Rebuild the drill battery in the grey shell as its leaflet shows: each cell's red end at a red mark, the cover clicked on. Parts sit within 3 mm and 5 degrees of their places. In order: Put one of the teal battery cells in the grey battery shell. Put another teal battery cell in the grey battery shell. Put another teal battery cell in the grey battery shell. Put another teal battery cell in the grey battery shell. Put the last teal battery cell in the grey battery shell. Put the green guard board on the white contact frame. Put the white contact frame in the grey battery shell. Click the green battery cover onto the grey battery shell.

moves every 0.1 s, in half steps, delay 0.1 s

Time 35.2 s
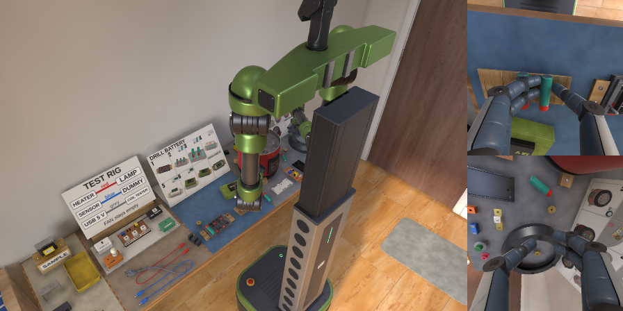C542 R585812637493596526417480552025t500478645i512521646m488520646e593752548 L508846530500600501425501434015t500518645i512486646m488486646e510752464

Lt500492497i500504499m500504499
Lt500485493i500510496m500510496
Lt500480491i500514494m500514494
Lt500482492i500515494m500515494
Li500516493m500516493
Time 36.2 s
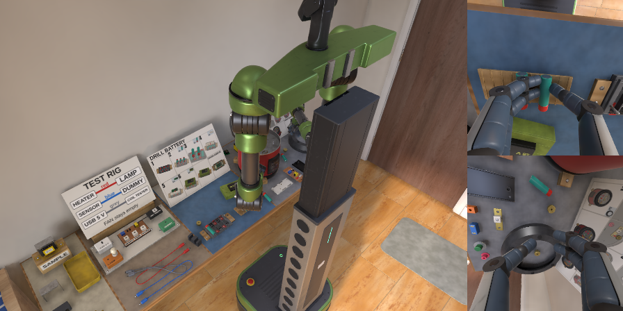C542 R585812638493596526417480552025t500478645i512521646m488520646e593752548 L508844530500600501425500434012t500515644i512486646m488486646e510752462

L421460428497500495500
L397478405496500493500
L388486396494500492500
L391488397496500493500
L399490406496500493500
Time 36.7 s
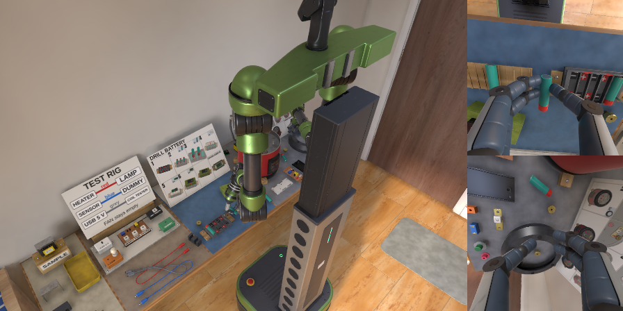C542 R585812637493596526417480552025t500478645i512521646m488520646e593752548 L489837513506600498425503434012t500515644i512486646m488486646e517749447

L424502428
L449514452497500499500
L475518473
hold
hold
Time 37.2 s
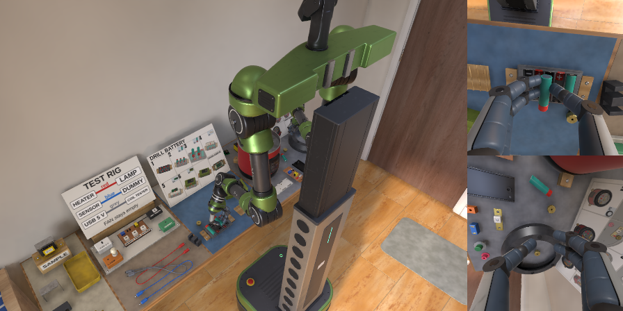C542 R585812637493596526417480552025t500478645i512521646m488520646e593752548 L476838501509600496425504434012t500515644i512486646m488486646e524749446

hold
hold
hold
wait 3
L497510499
L496520498501500502500
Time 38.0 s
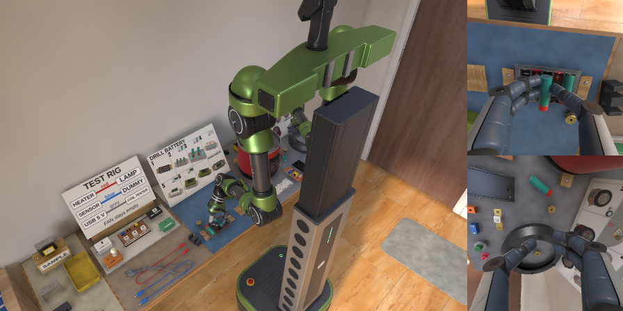C542 R585812637493596526417480552025t500478645i512521646m488520646e593752548 L476839501508600495425503434012t500515644i512486646m488486646e524749447

L496526498
L498524497t500484494i500516493m500516493
L497516499
L497510502
L497508502
